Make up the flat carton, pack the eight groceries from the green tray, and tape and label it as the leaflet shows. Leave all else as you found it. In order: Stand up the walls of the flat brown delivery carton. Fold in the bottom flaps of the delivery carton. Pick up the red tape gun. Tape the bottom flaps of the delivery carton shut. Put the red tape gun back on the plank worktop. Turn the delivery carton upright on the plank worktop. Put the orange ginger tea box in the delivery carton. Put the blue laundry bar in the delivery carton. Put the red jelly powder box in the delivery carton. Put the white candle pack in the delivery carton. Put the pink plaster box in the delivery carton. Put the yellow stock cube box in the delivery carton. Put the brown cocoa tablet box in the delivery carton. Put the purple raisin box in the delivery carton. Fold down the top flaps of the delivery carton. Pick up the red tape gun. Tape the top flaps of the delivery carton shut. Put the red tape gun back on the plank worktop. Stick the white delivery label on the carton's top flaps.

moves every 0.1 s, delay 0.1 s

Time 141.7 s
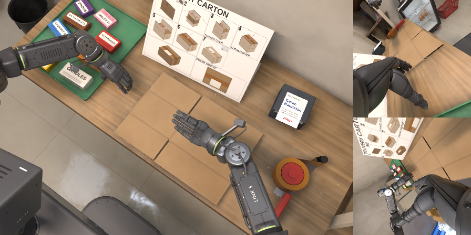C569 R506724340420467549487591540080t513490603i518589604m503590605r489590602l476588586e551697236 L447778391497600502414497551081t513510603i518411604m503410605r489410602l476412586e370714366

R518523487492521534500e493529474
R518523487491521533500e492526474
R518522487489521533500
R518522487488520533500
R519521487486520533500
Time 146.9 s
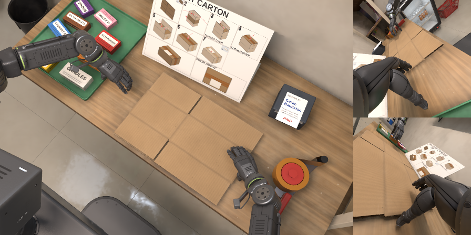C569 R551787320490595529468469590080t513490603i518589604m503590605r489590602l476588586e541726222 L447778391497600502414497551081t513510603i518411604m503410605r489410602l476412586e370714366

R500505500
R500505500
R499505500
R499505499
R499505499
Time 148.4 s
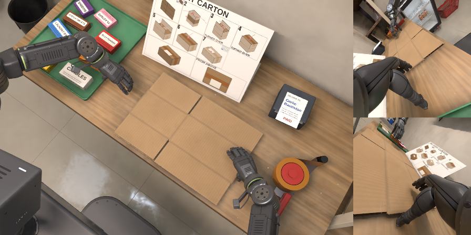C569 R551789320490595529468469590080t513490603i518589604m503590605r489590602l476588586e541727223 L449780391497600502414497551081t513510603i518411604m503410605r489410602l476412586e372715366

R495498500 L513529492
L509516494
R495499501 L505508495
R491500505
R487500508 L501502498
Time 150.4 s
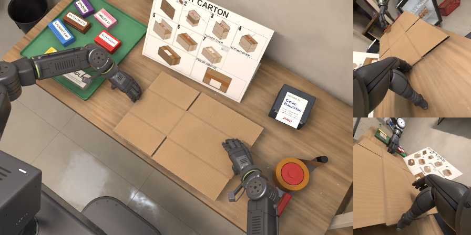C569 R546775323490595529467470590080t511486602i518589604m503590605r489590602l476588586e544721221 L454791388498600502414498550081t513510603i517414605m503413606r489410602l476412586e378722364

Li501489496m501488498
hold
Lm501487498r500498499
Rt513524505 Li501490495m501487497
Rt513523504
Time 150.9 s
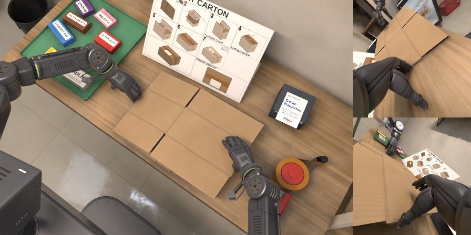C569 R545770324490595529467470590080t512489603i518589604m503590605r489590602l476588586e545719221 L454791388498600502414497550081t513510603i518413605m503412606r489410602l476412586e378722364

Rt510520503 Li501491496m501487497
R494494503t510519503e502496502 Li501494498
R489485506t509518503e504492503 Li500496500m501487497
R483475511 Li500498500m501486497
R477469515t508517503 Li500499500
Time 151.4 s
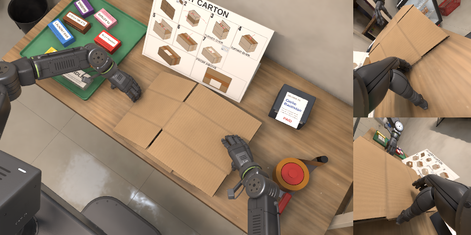C569 R544768324490595529468470590080t515492604i518589604m503590605r489590602l476588586e545717221 L454791388498600502413497550081t513510603i518413604m503412605r489409602l476412586e378722364

R472467519500501501500t508517503 Lr500499500
R467468522498501500500t508517503 Lm501485496
R464472525497500500500 Li501500500m501484496
R462476526497500500500t509517503
R462481527498501500500 Lm501483496
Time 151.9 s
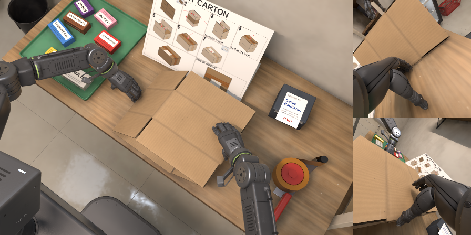C569 R535755331491596526467472590080t512490603i518589604m503590605r489590602l476588586e548713226 L454791388498600502413497550081t513510603i517414605m503413606r489410602l476412586e378722364

R462486527498501500500 Li500498500m501482495
R463491526496501500500 Li499497499
R465497525494501499500
R469502523493501498500t513521505 Li500498499m502482494r501500500
R474506519493501498500t513521505 Li500497499r500501500
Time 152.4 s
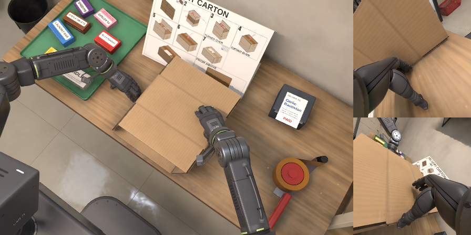C569 R522747341494598519467480592080t511487602i518589604m503590605r489590602l476588586e548713239 L454791388499600502413498550081t513510603i517413605m503412606r489409602l476412586e378722364

R482508514496501499500t513522505
Rt513522505 Li500497499
R496508502
R499506499500501501500t505510501m498492502 Lm502491496
Rt502505500m498491502 Lm502495498
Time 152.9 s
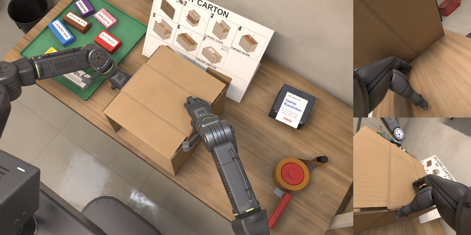C569 R515748346496599512466487593080t520501606i518591604m505596603r489590602l476588586e546714248 L454792388498600501414498550081t513510603i518411604m503402603r489410602l476412586e378722364

Rt499501500i499497501m498489503 Lm502497499
Rt498499500m499488503 L498498495500500500500t500497501i500503501m501507501r500504500l500502501
Rt497497499i500497501m499487503 L486494483499495497500t500492501i500509501m500517502r500509500l500506503
Rt496496499m499487503 L473489471498490494500t500489501i500512501m500520502r500512500l500508504e449489491
Rt496495499i500498501 L462485462497486491500t500494500i500510500m499515501r500506500e434483486
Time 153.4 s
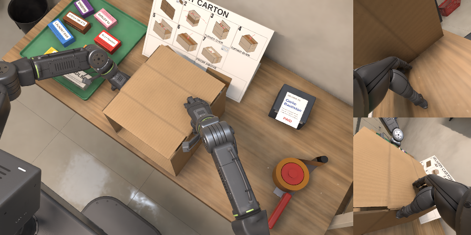C569 R515748346495599513467486593079t519499606i517589604m503594604r489590602l476588586e546714248 L454792387498600501413498549081t513508604i517415605m504407604r490414602l476414587e376722364

Rt496493499m500487503 L458484458496484490500t500495500i500502500m500506501r500505500l501505502
Rt497493498 L457483456495483489500t500499500m499500500r500503500
Rm501488502 L460484455495483490500t500487501i500505500m500503500
Ri501500500m501488502 L472486458496486491500t500498500i500501500m500503500
Ri501501500m502487502 L486489461496489493500t500489500i500504500
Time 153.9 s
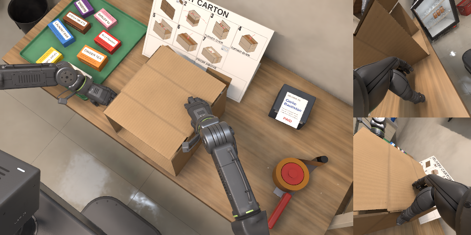C569 R515748346495599514467485593080t513491604i517587605m502591605r489590602l476588586e546714248 L438786371511599498405511530063t513498605i517423606m503421605r490423602l477422590e350714357

L501494468497490494500t501476496i500511499m500508499
Ri500502499 L511498474498490495500t500503500i500499500m500501500
Rm502487502 L517500478498488494500m500499500
L520501480499487493500
L524501481499486491500
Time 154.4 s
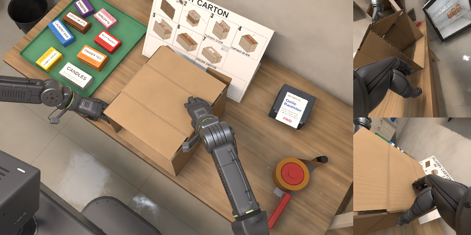C569 R515748347495599514468485593080t513490603i518588604m502591605r489590602l476588586e546714248 L437784359520598498403520514050t513489605i517427606m503426605r490424602l477422590e343710353

Rm502487502 L527501482499485490500
Rm503487503 L530501485500484489500
L531502489500482490500
L531502495501481490500m500497500
L531503499502480491500
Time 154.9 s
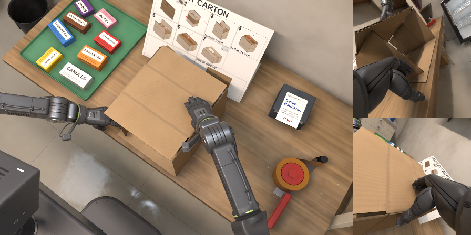C569 R515747347496599515468485593080t513490603i518589604m502589605r489590602l476588586e546714248 L448784352532595502406532494058t513497605i517424606m503428605r490424602l477422590e343723347

Rm504489502 L530503504503480492500m500494500
L530503508502480494500m500492500
R499507498m505488502 L528502512502480497500e528546463
L527501515501480499500m499492499
L524500516500481500500m499491499
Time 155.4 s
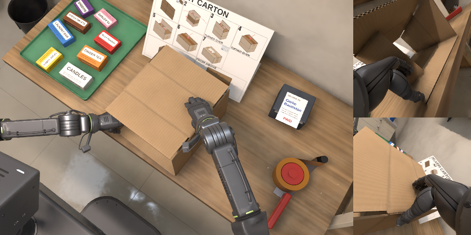C569 R515747346496599515468485594080t513490603i518589604m503588605r489590602l476588586e546714248 L460785354541590513414543471058t513497605i517424606m504428605r490425602l477422590e349745331

Rm503491502 L518500515500485501500
L506500505500495501500m500490500
Rm502492502 L492500495501506501500t500499500i500501500m500500501r500504500l500507501
L479500487501517501500t500498499i500502499m500504500r500505500l500509501
Rm502493502 L468500484500523502500m500505500r500505500
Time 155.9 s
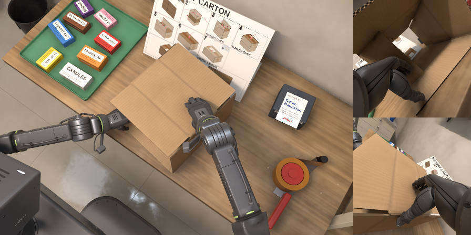C569 R515747346495599515468484593080t513490603i518589604m504588606r489590602l476588586e546714248 L465785357538590519420543459060t513497605i517425606m503424605r490424602l477424591e356752324

L460497487498526505500t500497500i500503500m500505500r500505500l500506500
L456494492497526509500t500495500i500505500m500505500r500505500l500506500
L457494499497525512500t500494500i500506500r500505500l500506500
Rm501491501 L459495506498522513500m500505500r500505500l500506500
Rm500490501 L462496513498520512500t500495500i500505500m500505500r500505500l500505500
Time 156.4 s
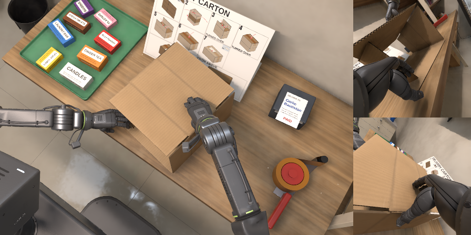C569 R515747347495599515468485593080t513490603i518589604m505591606r489590602l476588586e546714248 L452784352536593506408537488046t513491604i517431605m503434605r490433602l477436591e344729343

L465496518499517511500t500495500i500505500m500505500r500505500l500505500e500441530
L475496516500512508500i500505500m500505500r500505500l500505500e501461518
Rm500490502 Lt500496500i500505500m500505500r500505500l500505500
Lt500496500i500505500m500505500r500505500l500505500
L498499501t500496500i500505500m500505500r500505500l500504500
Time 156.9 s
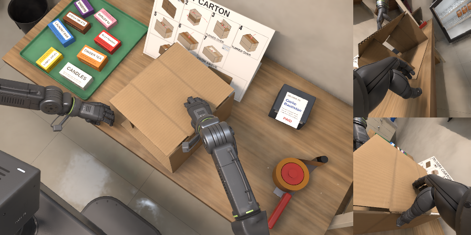C569 R515748347495599515468485593080t513490603i518589604m504590605r489590602l476588586e546714248 L440783356524597499403524508033t513485604i517438605m503441605r490440602l477443591e343709354

Lt500496500i500505500m500505500r500505500l500504500
Rm500490503 Lt500495500i500505500m500505500r500505500l500504500
Lt500495500i500505500m500505500r500505500l500504500
Rm500489503 Lt500495500i500505500m500505500r500505500l500504500
Lt500495500i501505500m500505500r500505500l500504500
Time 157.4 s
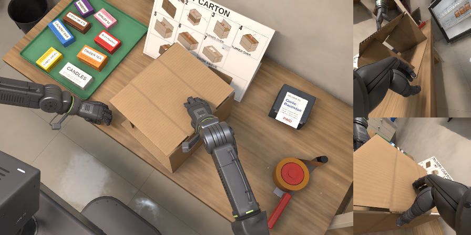C569 R515748346495599515467485593080t513490603i518589604m504590605r489590602l476588586e546714248 L439783357523597498403523509019t513479604i517445605m503449605r490448602l477450591e343708354

Rm500489502 Lt499495500i501505500m500505500r500505500l500504500
Lt499495500i500505500m500505500r500505500l500504500
Lt500495500i500505500m500505500r500505500
Rm500489502 Lt500495500i500505500r500504500
Lt500495500i500505500r500503500
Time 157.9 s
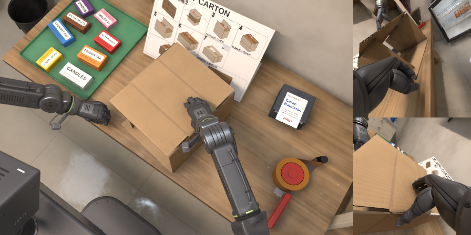C569 R515747346495599515467485593080t513490603i518589604m503590605r489590602l476588586e546714248 L439783357523597498403523509005t512472605i518453605m503456605r490455602l477456592e343708354

R500507497 L500500498t500495500i500504500 B501501499
R499507495497499499500 L499500495500499500500t500495500 B503502498
R497507494 L497500493t501494498i500504498m500502499 B505504496
R496507493497498500500 L496500490t502481492i499512495m500505497 B507505494
R495507491 L494500487499498500500t504470483i498518491m501508495 B509507493
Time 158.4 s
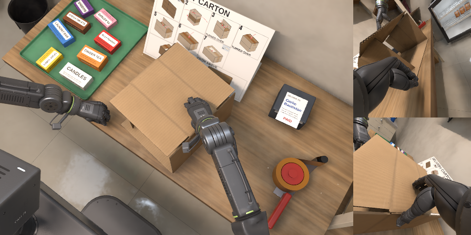C569 R515747346496599515467485593080t513490603i518589604m504589605r489590602l476588586e547714248 L439783357523597498403523509000t513466605i518457606m503458605r490458602l477456591e343708356

R494507489496498500500e501498496 L493500485t503478489i498513494m501506497 B511508492
R494507488496498499500e502496496 L493500483500497500500t502490496i497508497m501503499 B512509491
R493507488496497499500m499491502 L492500482t501501500i500502499m499500500 B512509490
R493507487m499492502 L492500480500498500500t501502500i502503499m499500500 B512509490
R493507486497497500500m498493502 L492499480500498500500t500502499 B512509490
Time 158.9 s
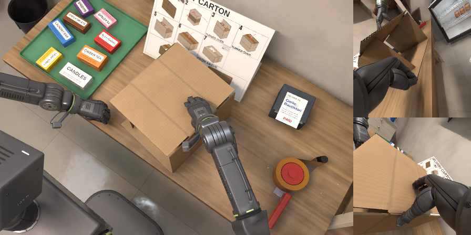C569 R515747347496599515467485593080t513490603i518589604m505588605r489590602l476588586e547713248 L439783358523597498403524509000t512461603i517456606m504459605r490458602l477456591e343708362

R494507486 L492499481500497500500i501501500 B512509490
R494507487497498500500 L493500482 B512509491
R494507488496498500500m498493502 L493500483500497500500 B511508492
R495507490m498494502 L494500485 B509507493
R497507491496499499500 L495500487 B507505494
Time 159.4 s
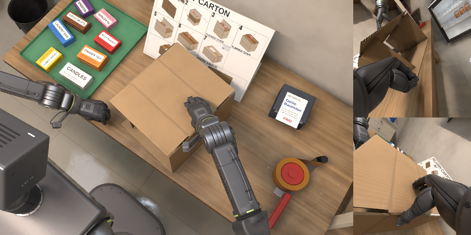C569 R515747347495599515467484593080t513490603i518589604m504588605r489590602l476588586e547713248 L439782358523597498403524509000t511464602i519458605m503459605r490458602l477456591e343709369

R498507492497499499500 L496500489500499500500 B506504495
R499507494m498494502 L497500492
R500507496 B501501499
hold
Rm498493502
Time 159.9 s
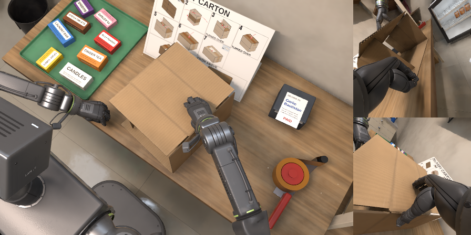C569 R515748347496599515467484593080t513490603i518589604m504590605r489590602l476588586e547713248 L439783357524597498403524509000t512464602i519458605m503459605r490458602l477456591e343710371

hold
Rm499492502
Rm499491502
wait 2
R505488494500500500500t500504501i500491501m500492500r500495500l500497502 L497499517494490504500
R511478489500501502500m500493500 L495498534488481507500
R516477486502507510500t499505501i500492501m501496500r500495500l500497502 L493495546483473508500
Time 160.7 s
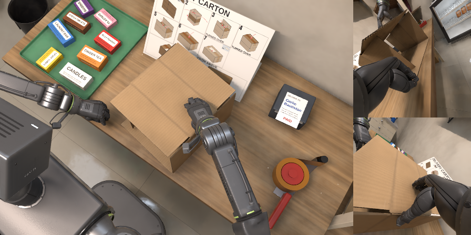C569 R515746346495599515467484593080t513491604i518584605m502585606r490587602l476587587e547713247 L439783359522598496402522504000t512464602i519458605m503459605r490458602l477456591e342709371

R517485485504513519500t500502501i500494501m501496500r500495500l500496502 L494491547481471507500
R518495485505518527500i500494500m501496500r500495500 L498488543481473506500
R519500485505520531500i500495500r500495500l500497502 L503486538482477504500i499501500
R520502485505519533500i500496500m500496500r500495500 L509486531483481502500m501500500
R520503485505518534500i500495500m500495500r500495500l501497501 L512486524484485500500
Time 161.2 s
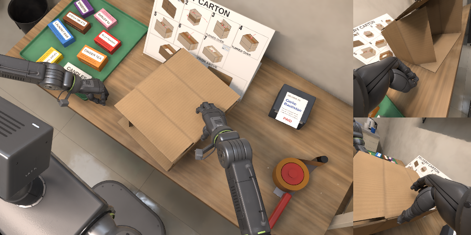C569 R521742340471593524491473596071t513494605i517575605m504580605r490580602l476582589e546710235 L438779376517596478407509465000t512464602i519458606m503459605r490458602l477456591e343704373

R520504485505517535500i500495500r500495500l501495502 L516487518485489499500
R520504485505516536500i500496500m500495500r500495500l500495502 L518487514485493498500
R520504486505514537500i500495500m500495500r500495500l500495501 L521488511485496498500
R519505486504512537500i500495500m500495500r500495500l500495500 L522490509484498497500t500499500
R518505486504510538500i500495500m500495500r500495500l500496500 L523491509483499497500
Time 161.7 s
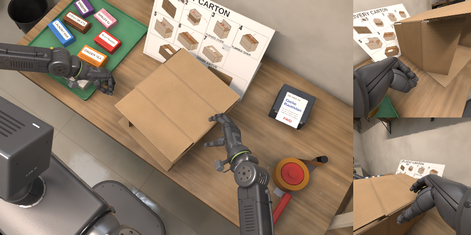C569 R528742335438567539527471592064t513494605i517568605m504573606r490572602l477573592e542713224 L445774382522589460412500453000t512464602i518458606m504459605r490458602l477456591e346706376

R518505486503509538500i500495500m500495500r500495500l500496500e483529489 L522492509482499496500
R517505487503507539500i500495500m500495500r500495500l500495500e479537493 L522493510481499495500
R517505487503506539500i500495500m500495500r500495500e475543497 L521493511479499494500
R516506486503504539500i500495500m500494500r500495500l500496500e472546501 L521492513476498491500
R515509487503503537500i500495500m500494500r500495500l500496500e470547506 L521491515474498489500
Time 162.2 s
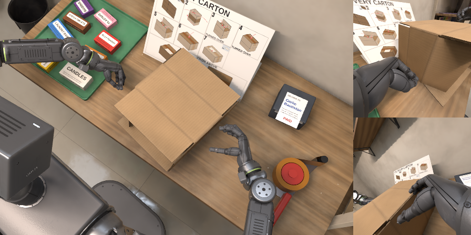C569 R535743331417526550548487587056t513494605i517560605m504565606r490565602l477566592e536724220 L454771386527574438412492453000t512464602i519458606m504459605r490458602l477456591e354714379

R507526493502501528500i500495500m500494500r500495500l500496500e467549514 L521490517472496486500
R499542500500499515500i500495500m500494500r500495500l500496500e472543520 L521489518470496483500
R493540502495493501500i500495500m500494500r500495500l500496500 L521489518469495480500
R491527501489487491500i500494500m500494500r500495500l500496500 L522489516470495477500
R490515508484487487500i500494500m500494500r500495500l500495500 L522490512471494475500e537548481
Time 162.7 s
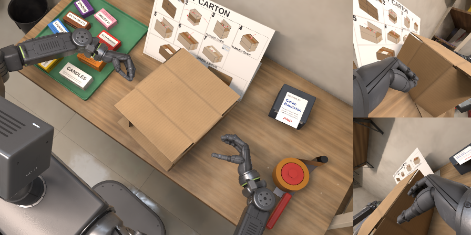C569 R536753329412504548548501588048t513494605i517553606m504556606r490557602l477560592e525741224 L463765392541537417412491452000t512464602i519458606m504459605r490458602l477456591e364726378

R489512517483493489500i500494500m500494500r500495500l500495500 L521491509474494475500m499500500e540550475
R487513524490503494500i500494500m500494500r500495500l500495500 L514495504481495481500
R487514523500511501500i500494500m500494500r500495500l500495500 L507498502489497489500
R488514511511512508500m500494500r500495500l500495500
R491512498518509512500i500497499m500494499r500495500l500495500
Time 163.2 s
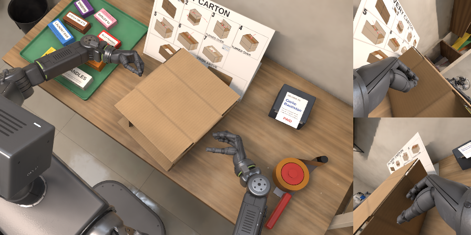C569 R532760336412517545546509588039t513494605i517544606m504547606r490550602l477553592e529738229 L470762395551501414414500449000t512463602i519458606m503459605r490458602l477456591e376741371

R495508492516505511500t500509502i500494498m500498499r500493500l500492500
Rt500527501i499487494m500495496 Lm501501500
Rt499504499i500501500m500498500l500496500
Rt500497498m500499501l500498500 Lt501499500
Rt500491498i501508503
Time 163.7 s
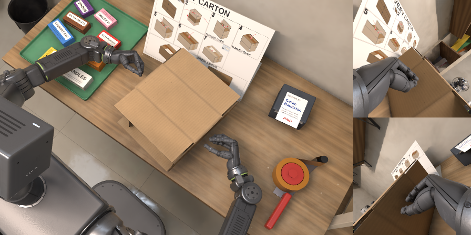C569 R530762335414500551551500586018t513508606i517536603m504541604r490542602l477545592e519748230 L470762395552500414414500448000t512464602i519458606m504459605r490458602l477456591e377742371

Rt500500499
Rt500504500
Rt500507500
Rt500511500
Rt500514500
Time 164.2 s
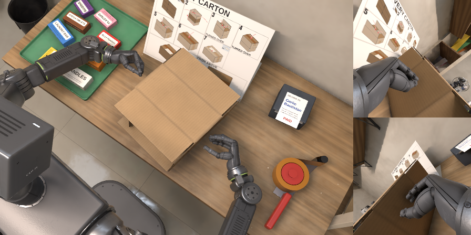C569 R530762335414500551551500586023t513506605i517542605m504542605r490542602l477544592e519748230 L470762395552500414414500448000t512464603i519457606m504459605r490458602l477456591e377742371

Rt500513500
Rt500511500
Rt500510500
Rt500508500
Rt500508500
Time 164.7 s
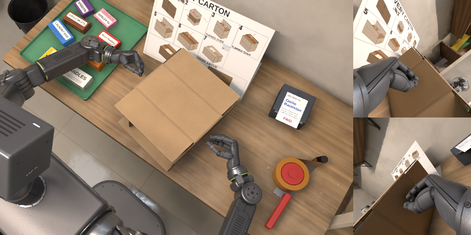C569 R530762335414500551551500586005t513524605i517542605m504542605r490542602l477544592e519748230 L470762395552500414414500448000t512464603i519457606m504459605r490458602l477456591e377742371

Rt500507500
Rt500507500
Rt500506500 Lt500500499
Rt500507499i500499500m500499500
Rt502520491i499490496m500495497
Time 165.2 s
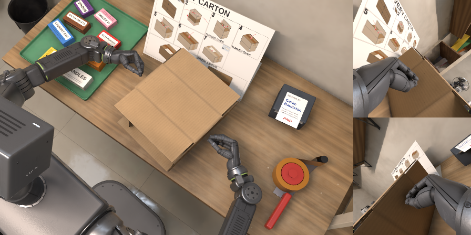C569 R530762335414500551551500586000t513533605i518543605m504542605r490542602l477544592e519748230 L470762395552500414414500448000t512464602i519457606m504459605r490458602l477456591e377742371

Rt505533481i498481491m501491495 Lt500499500
Rt503523488i499485494m500494497
Rt502512495i499490496m500497499
R496499500500502500500t500501499i500495498m498500500 L505499495500501500500
R491499500500503500500t501498499i502498499m499501500 L514499488500503500500e513508496
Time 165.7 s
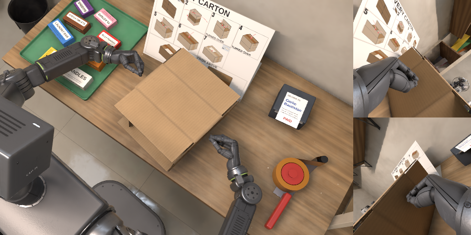C569 R530762335414500551551500586000t512538603i517543605m504540605r490542602l477544592e519748230 L470762395552500414414500448000t512464603i518458606m504459605r490458602l477456591e377742371

R487499502500504500500t501499499m499501500 L519499485500504500500e516510495
R487499504t500502499 L517499485e514509495
R489500505 L512499488
R492500506 L508499491
R493499505t501503499m501499500 L505500493
